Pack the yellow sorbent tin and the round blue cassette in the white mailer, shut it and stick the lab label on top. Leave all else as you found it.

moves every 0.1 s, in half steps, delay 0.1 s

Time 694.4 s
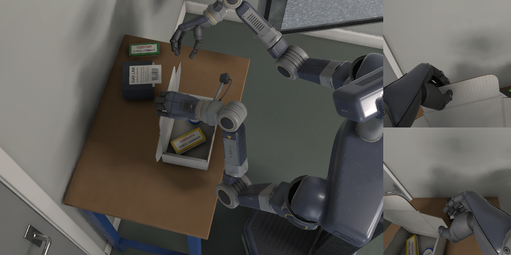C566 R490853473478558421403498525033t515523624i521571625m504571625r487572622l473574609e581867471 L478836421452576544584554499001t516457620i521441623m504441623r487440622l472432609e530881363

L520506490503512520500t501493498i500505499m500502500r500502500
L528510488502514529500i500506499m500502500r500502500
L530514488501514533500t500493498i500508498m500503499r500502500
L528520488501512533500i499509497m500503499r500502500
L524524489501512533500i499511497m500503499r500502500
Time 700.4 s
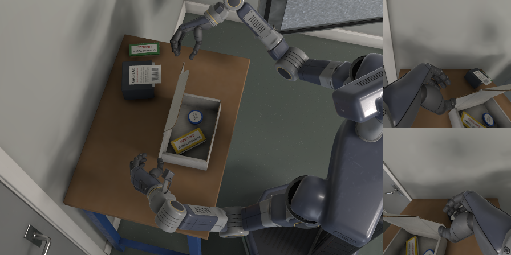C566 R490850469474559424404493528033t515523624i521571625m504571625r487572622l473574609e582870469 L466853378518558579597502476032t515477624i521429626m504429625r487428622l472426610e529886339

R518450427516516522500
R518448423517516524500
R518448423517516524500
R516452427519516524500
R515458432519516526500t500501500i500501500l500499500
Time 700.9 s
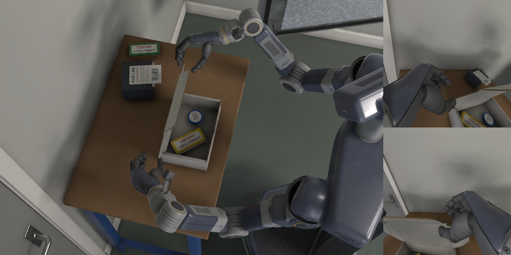C566 R494835447447562443416464539033t515523624i521571625m504571625r487572622l473574609e586879462 L466853378518558579597502476032t515477624i521429626m504429625r487428622l472426610e529886339

R514466436519516526500t501505499i500499500m500499500
R511470441519514524500t501500500i500501500m500501500
R509478448519514524500t500499500i500499500m500499500
R508486454521514525500
R507492463521514525500m500499500
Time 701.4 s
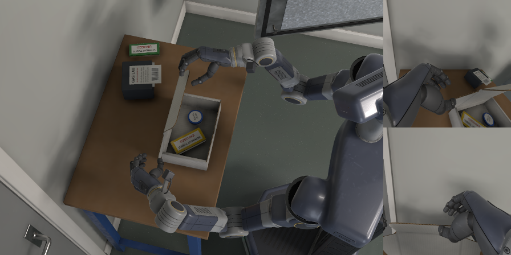C566 R495829433426556463433437540032t515524624i521570625m504570625r487572622l473573609e587885453 L466853378518558579597502476032t515477624i521429626m504429625r487428622l472426610e529886339

R504498470521514523500
R501506473523514523500
R501508475523514523500
R502508477521514523500
R501508479520512521500
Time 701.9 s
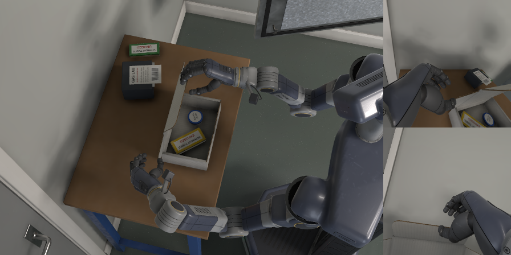C566 R494830427411543484454417533032t515523624i521570625m504570625r487572622l473573609e595893443 L466853378518558579597502476032t515477624i521429626m504429625r487428622l472426610e529886339

R501506487514506513500
hold
hold
hold
hold
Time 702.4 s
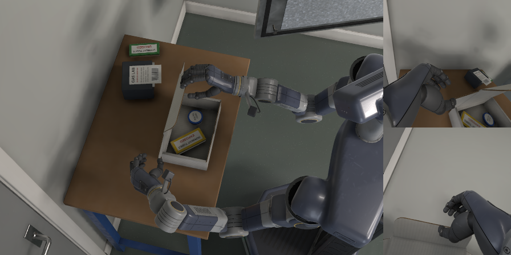C566 R494831426409541487458415530032t515523624i521570625m504570625r487572622l473573609e597894441 L466853378518558579597502476032t515477624i521429626m504429625r487428622l472426610e529886339

hold
R504498501
R505498503
R505498503
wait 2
R496510501501502504500t500501500i500499500m500498500r500498500l500498500
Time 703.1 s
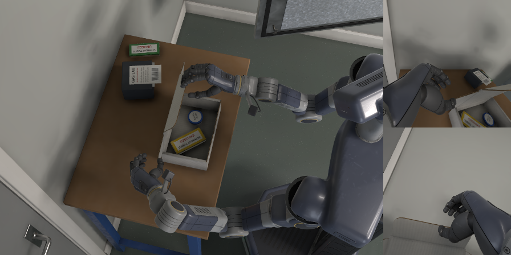C566 R494830427409540488458414530032t515523624i521570625m504570625r487572622l473573609e598894441 L466853378518558579597502476032t515477624i521429626m504429625r487428622l472426610e529886339

R490520503502502508500t500503500m500499500r500496500l500496500
R488528503501500510500t500502500i500498500m500497500l500497500
R487530506501500510500t500502500i500499500m500499500r500496500l500497500
R488528503503500510500t500508498i500496499m500497499
R490522501502500508500t500499500i500501500m499500500
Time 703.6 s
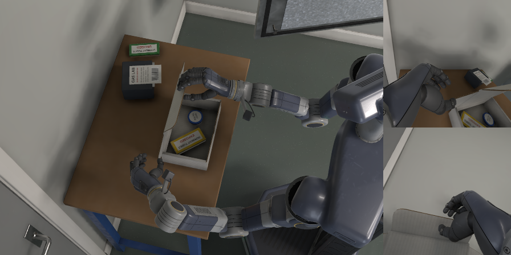C566 R490837427406533489465411529025t515528624i521568625m504567625r487566622l473568609e604897438 L466853378518558579597502476032t515477624i521429626m504429625r487428622l472426610e529886339

R496512501t500505499i500498500m500498500
R501502502501500502500t500499501i500500501
Rt500502500m500499500
Rt500508498i500496499m500498499r500497500
Rt501515496i500492498m500496499r500496500
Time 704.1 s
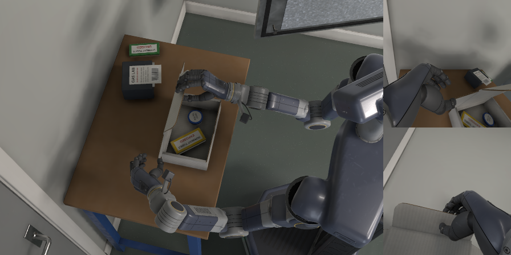C566 R489839427406531489467410528019t515532623i521566625m504565625r487565622l473568609e605898437 L466853378518558579597502476032t515477624i521429626m504429625r487428622l472426610e529886339

Rt501515496i500492498m500495499l500499500
Rt501511496i499494498m500496499r500497500
R504500501501500502500t501509497i499496499m500496499r500497500l500499500
R513506501504496507500
R518512499510492514500i500496499m500498500r500498500
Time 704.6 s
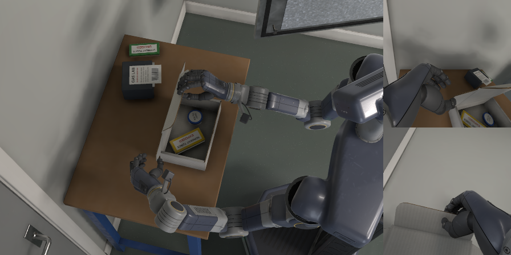C566 R491840427405529488469408525001t516543620i520559623m504559623r487559622l473569609e607898437 L466853378518558579597502476032t515477624i521429626m504429625r487428622l472426610e529886339

R520520499518488514500t501507498i500495499m500498500r500498500
R519528501522486513500i500494498
R515532502525490510500i500492498m500496499r500498500l500499500
R509536504527494507500t499503499i500490497m500495499
R505536503526496503500r500498500
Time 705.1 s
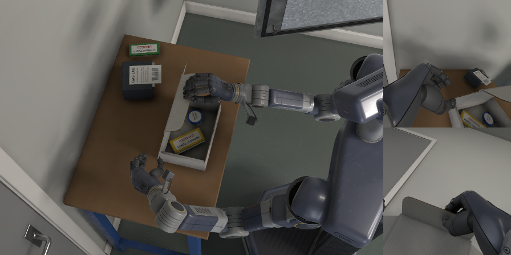C566 R495846427404521484478402501000t517546620i521559624m504558624r487558622l473567609e616898447 L467853378518558579597502476032t515477624i521429626m504429625r487428622l472426610e529886339

R501534504523496500500t498504499i500490497l500499500
R497524505514498498500m501495498
R497512505t499507498
Rt499508497r500498500l500499500
Ri499491497m500495498r501496499
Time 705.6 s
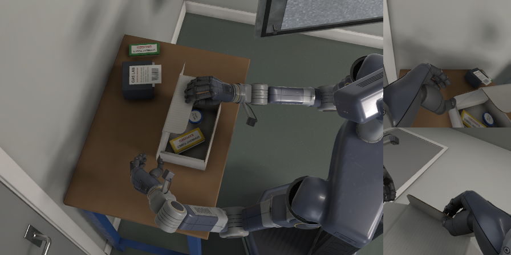C566 R495850427404522485479403492000t517544621i521558624m505558624r487556623l472566609e618896453 L466853378518558579597502476032t515477624i521429626m504429625r487428622l472426610e529886339

R499504502501502498500
R499508502503502497500i499490497m500494498l500499500
R499514504506504498500t499506498i500493498m500496499r500497499
R497516505508504498500t500502499i500498499m500499499r500499500
R497516505508506498500t500500499i500501500m500501500r500501500l500501500
R497516505508506498500t500499500i500502500m500502500r500502500l500503500
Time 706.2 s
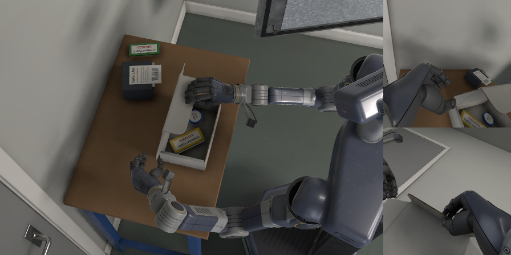C566 R495852427403523489478403487002t517543622i521560625m504559625r487557623l472565609e619897452 L466853378518558579597502476032t515477624i521429626m504429625r487428622l472426610e529886339

R497518503508506498500t500501500i500499500m500499500r500500499l500501500
R497518505510506497500t500499500i500500499m500500499r500500499l500502500
R497518503510506497500t500496500i500502499m500502499r500503499l500504500
R495520505512508499500t499487501i500507500m500506499r500512500
R493520506512510499500t499489502r501507499l500501500
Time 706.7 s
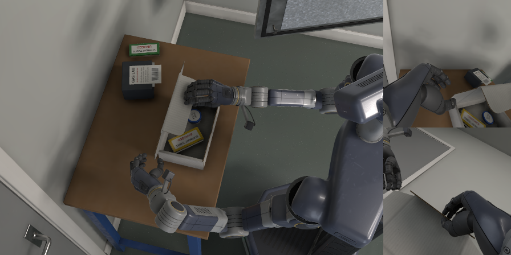C566 R494856428403524495477405481009t517540622i521564625m504564625r487562622l472570609e620898449 L466853378518558579597502476032t515477624i521429626m504429625r487428622l472426610e529886339

R493520504514510498500t499488502i499508501m500506500r501508499l500502500
R493520504512510499500t499492501i499505500m500504500r500503499
R495514503508506498500i499503500
hold
Ri500498499m500496499
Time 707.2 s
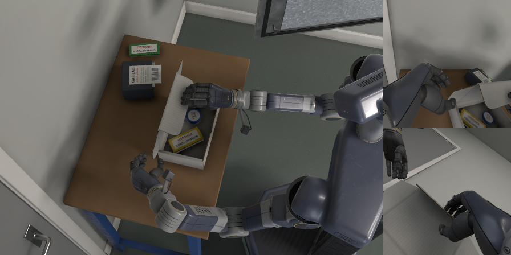C566 R493859429403524504475407473036t515525624i520577625m504575626r487571621l472572609e620899446 L466853378518558579597502476032t515477624i521429626m504429625r487428622l472426610e529886339

R500502500i500496500m500495499
Rm500494499
Rt500499500i501495500m500494499
R502498499495498497500i501495500m501494499
R508488500486492493500m501494499
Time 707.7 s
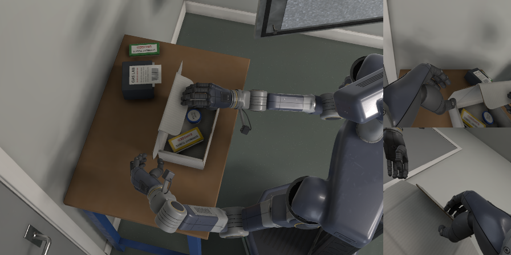C566 R493859429403525503475407474034t515524624i521573625m504572625r487571621l472572609e620899446 L466853378518558579597502476032t515477624i521429626m504429625r487428622l472426610e529886339

R512476499477490490500i500496499m500494499
R514470496472490487500m500495499
R515466494469492486500i500498500m500499500r500496500l500497500
R515460494469496486500t501506499i500497500r500495500l500496500
R519454493469500486500
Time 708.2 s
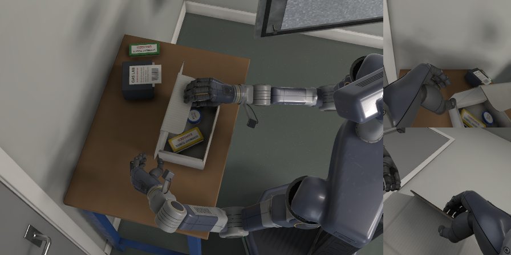C566 R496852428407534489467406494031t515524624i521570625m504569625r487568621l472570609e618896454 L466853378518558579597502476032t515477624i521429626m504429625r487428622l472426610e529886339

R530446490473504483500t501507499i500496499m500498499r500502500l500502500e476492504
R532440487476506480500t499496501i500501500m499500500e460486513
R516440491478510479500e434478516
R499446496478514479500r500502500l501502500e413468517
R489446499476516480500m500501500e401456518
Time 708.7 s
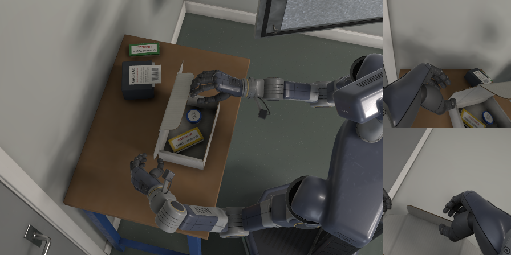C566 R501838425413547484451415519029t515525624i521569625m504569625r487569621l472571609e604891457 L467853378518558579597502476032t515477624i521429626m504429625r487428622l472426610e529886339

R487446499476516482500t500499500e398446515
R488450501476516480500e403438510
R489454507476514480500i500501500
R490464517475510478500
R489480530475504478500
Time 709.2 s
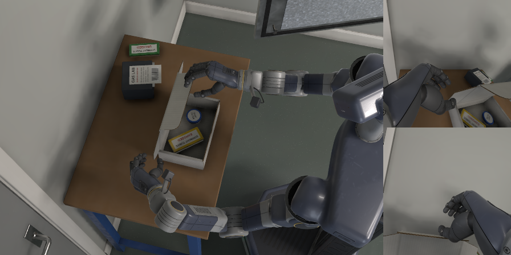C566 R497824426423561482439436547031t515524624i521570625m504570625r487571621l473572609e580876459 L466853378518558579597502476032t515477624i521429626m504429625r487428622l472426610e529886339

R491496544475498478500
R493512558474492480500m500501500
R494526568474488482500
R496540576477482483500
R499550579477478485500
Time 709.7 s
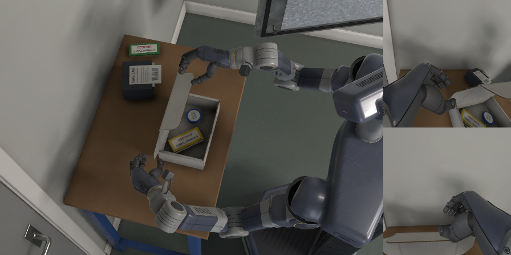C566 R494829441438568460424462553031t515524624i521570625m504571625r487571621l473572609e582874464 L466853378518558579597502476032t515477624i521429626m504429625r487428622l472426610e529886339

R499556581478478487500t500499500 L506498500501498502500
R499558581478476487500 L513498503502496508500
R499560581478474489500 L519498503503494512500
R499560581478476489500 L518500499500496515500
R499556573481478491500 L514498496499498513500
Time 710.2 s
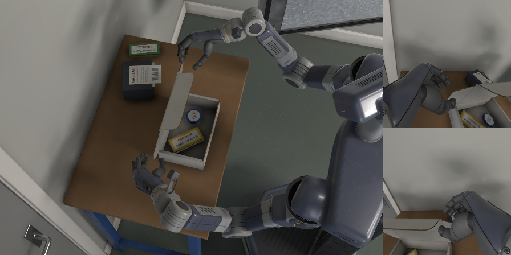C566 R494844461456563436411480541032t515523624i521570625m504571625r487571621l473572609e590876469 L469853379512558581598508480032t515477624i521429626m504429625r487428622l472426610e533889339

R499544558485482492500
R500530537490488494500 L504500499
R500514516 L504500499500500500500
L503498497
hold
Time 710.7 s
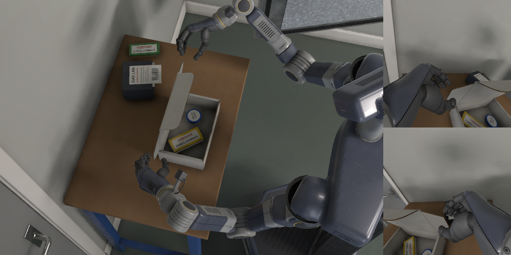C566 R494853472468558425406488532032t515523624i521570625m504571625r487571621l473572609e589874471 L470853378509559580597512480032t515477624i521429626m504429625r487428622l472426610e535890339

hold
hold
hold
R501498498
hold
hold
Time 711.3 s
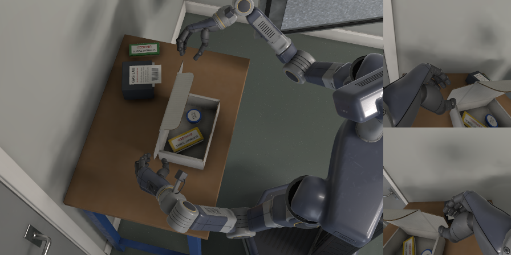C566 R494853472467558426406488532032t515523624i521570625m504571625r487571621l473572609e589874471 L470853378509559580597512480032t515477624i521429626m504429625r487428622l472426610e534890339

R501500498
hold
Rt500501500m500499500 L502500501t500499500i500501500m500501500r500501500l500501500
R494504493499498498500t501504500i500499500 L497506511499502498500
R484512486499494498500t500501500r500499500l500499500 L492514525499504498500t500497500i500503500m500502500r500503500l500502500
R478518479499492498500t500502500r500497500l500498500 L492520533499504498500t500496499m499500500l500503500
R479522475499494498500t501508499i500496500m500498500r500495500l500496500 L495524536499504498500t500498500i500502500m500501500l501502500
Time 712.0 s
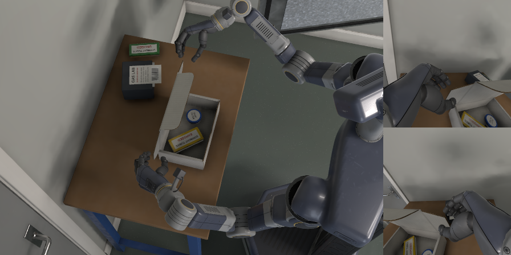C566 R491855470470559425405489529029t515525624i521569625m504570625r487570621l473572609e587873470 L468855382512559580597511478029t515475624i521431626m504431625r487431622l472428610e535890340

R484522471t500503500m500496500 L501520533t500498499i500502499r500503500l501503500
R491520473i499500500m501500500 L505516526t500492499i500505499m500502500
R497510482t500506498i500497499m500498499 L506510515t500501500i500501500m500501500
Rt499500500i500500501m500500501 L503504505t500495499i500503500m500501500
Rt500506499i500496500m500498500 Lt500502501i500499501
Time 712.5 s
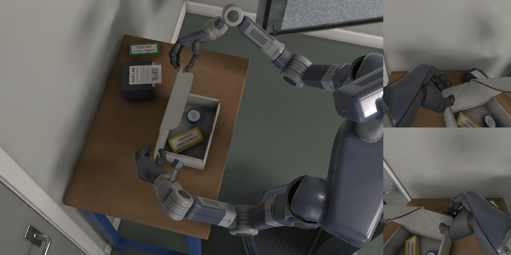C566 R488860464472559424404490527019t515532623i521565625m504567625r487566621l473568609e587875468 L468860389513559580597510477021t515470624i521435625m504432625r487434622l473431610e538892341

Rt500497501i500500501m500500501r500499500l500499500 Lt500499500i500501500r500504500l500505500
Rt500501501i500495500m500495500r500496500l500495500 Lt500502501i500501500m500501500r500502500l500502500
Ri500495500 Lt500497501i500505500m500504501r500506500l500506500
Rt500502501i500494500m500494500r500496500l500495500 Lm500504500r500506500l500506500
Rt500504500i500494500m500495500r500496500l500495500 Lt500495500i500505500m500505500r500506500l500506499
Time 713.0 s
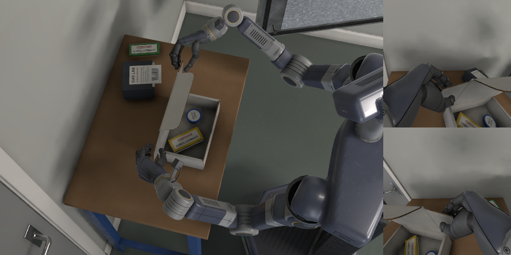C566 R488860464472559424404490527014t515533624i521560625m504562625r487562621l473564609e587875468 L468860389513559580597510477017t515469625i521438626m504435626r487439622l473437610e538892342

Rt500504500i500494500m500495500r500496500l500495500 Lt500494500i500506500m500505500r500506500l500506499
Rt500505500i500494500m500494500r500496500l500495500 Lt500494500i500506500m500505500r500506500l500505500
Rt500504500i500499500m500495500r500496500l500495500 Lt500495500i500506500m500505500r500506500l500504500
Rt500505500i500501499m500494500r500496500l500495500 L504498499t500494500i500505500m500505500l500504500
Rt500502499i500498499m500499499r500494500l500494500 Lt500499500m500505500r501501499
